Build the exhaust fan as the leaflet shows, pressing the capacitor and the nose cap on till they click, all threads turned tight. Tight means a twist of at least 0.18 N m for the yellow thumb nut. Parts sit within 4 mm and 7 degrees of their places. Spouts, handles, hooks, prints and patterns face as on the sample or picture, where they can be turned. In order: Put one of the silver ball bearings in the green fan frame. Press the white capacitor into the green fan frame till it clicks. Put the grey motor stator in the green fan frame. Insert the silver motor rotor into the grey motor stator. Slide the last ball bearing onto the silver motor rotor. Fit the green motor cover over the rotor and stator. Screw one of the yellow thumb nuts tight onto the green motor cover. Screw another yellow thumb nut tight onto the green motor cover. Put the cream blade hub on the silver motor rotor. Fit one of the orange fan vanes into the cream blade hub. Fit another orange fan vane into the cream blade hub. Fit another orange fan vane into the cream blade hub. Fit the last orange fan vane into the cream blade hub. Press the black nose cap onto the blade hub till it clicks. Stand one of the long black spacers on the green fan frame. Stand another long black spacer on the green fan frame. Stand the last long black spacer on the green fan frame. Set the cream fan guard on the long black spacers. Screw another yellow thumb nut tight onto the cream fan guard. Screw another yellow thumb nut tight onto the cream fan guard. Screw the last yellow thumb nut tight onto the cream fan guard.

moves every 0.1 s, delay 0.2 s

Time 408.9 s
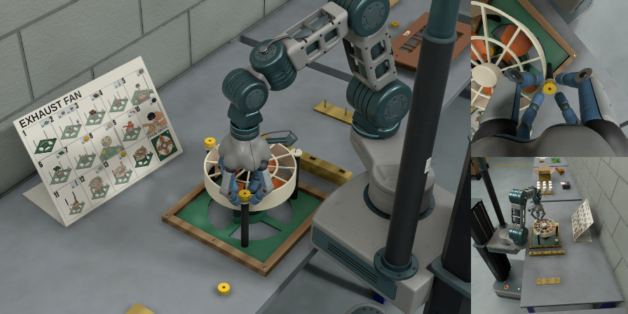C538 R504762553500600500446500416038t500471657i528500657m500528657r471500657e561670589

R500500500501440500500
R500500500500440500500
R500499500500440500500
R500500500500439500500
R500500500500439500500
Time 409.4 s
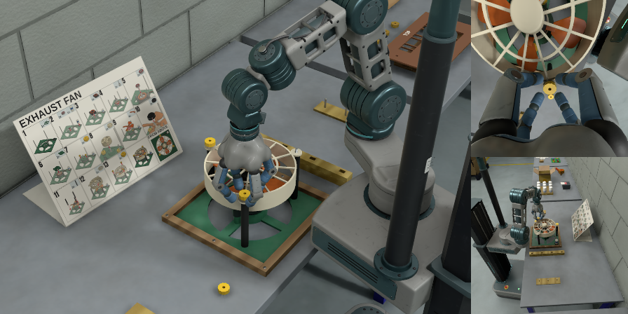C538 R504762554500600500550500414038t500471657i528500657m500528657r471500657e560669589

R500500500500440501500t500504500i497500500m500497500r504500500
R500500500500440501500t500504499i495500498m500494498r506500498
R500500500500444500500t500504500i496500500m500496500r504500500
R500500500500464500500t500505500i495500500m500495500r505500500
R501500500500486500500t500504498i494500498m500494498r507500497
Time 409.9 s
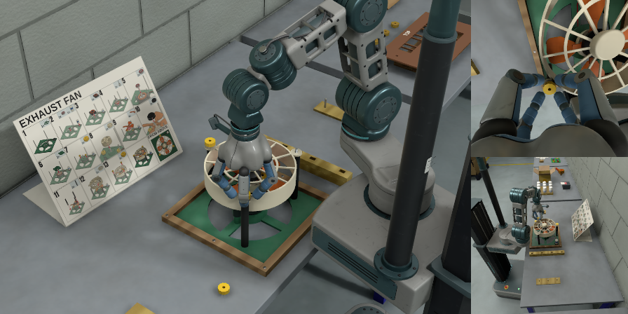C538 R504762553500600500599500515030t500475657i525500656m500524656r476500657e559668590

Rt500503501i498500501m500497501r503500501
R500500500500505500500t500503501i492500501m500497501r503500501
R499500500500526500500i496500501m500503501r497500501e502503499
R500500500500547500500t500505500i499500500
R501500500500558500500t500504499i495500498m500495498r506500498
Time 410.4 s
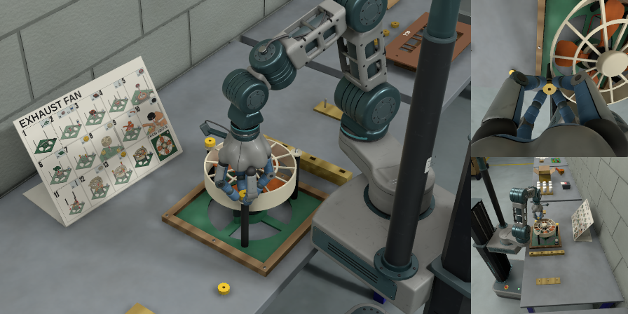C538 R504762553500600500598500521022t500480658i520500658m500521657r479500658e559668590

R500500500500560500500t500509495i486500493m500484494r516500494
R500500500500561500500t500514491i476500487m500476488r524500488
R500500500500561500500t500515491i475500485m500475487r524500487
R500499500500560500500r523500487
R500499500500560500500
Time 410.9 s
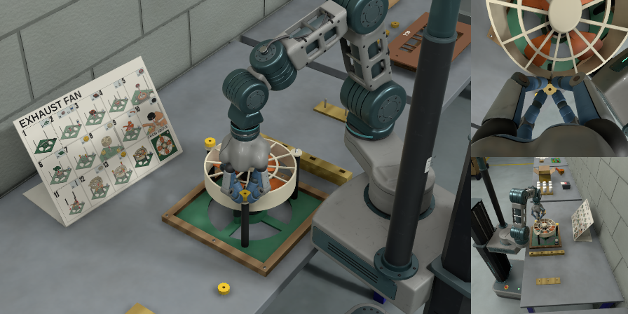C538 R504762554500600500566500425018t500482657i518500657m500520657r481500657e560669589

R500499500500561500500i476500486e502504498
R500499499500561500500t500514493
R500499499500560500500
R499499500500560500500
R499499500500561500500
